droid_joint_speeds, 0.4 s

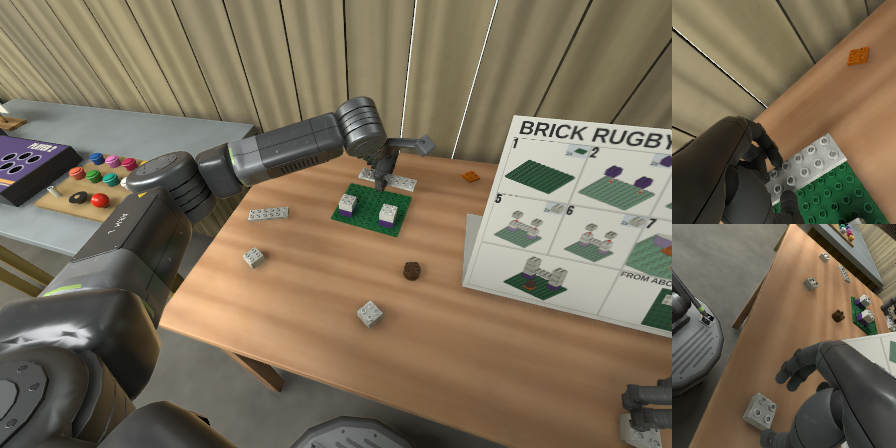R joints 87 84 -85 123 117 -64 -60, 342 -271 62, 0 0 -100, 0 100 0, 49, tips 15 15 124, 24 79 125, 6 79 125, -10 40 66, -21 39 59. L joints 82 41 -72 93 48 -73 55, 626 197 62, 1 -2 -100, -100 -5 -1, 16, tips 17 -25 106, 17 -67 107, 6 -44 68, -10 -41 60, -21 -40 55. Torso joints 184. Base. Camera 147 39 502, 55 35 -76, 46 -88 -8

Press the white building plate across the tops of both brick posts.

[-0.01, -0.01, -0.01, -0.01, 0.00, 0.01, -0.01, 0.49, 0.000, 0.000, 0.000, 0.000, 0.000, 0.000, 0.000, 0.000, 0.000, 0.000, 0.000, 0.000, 0.000, 0.000, 0.000, -0.15, 0.35, 0.04, 0.60, -0.05, -0.11, 0.27, 0.87, 0.000, 0.000, 0.000, 0.000, 0.000, 0.000, 0.000, 0.000, 0.000, 0.000, 0.000, 0.000, 0.000, 0.000, 0.000, 0.003, 0.000, 0.000, 0.000]
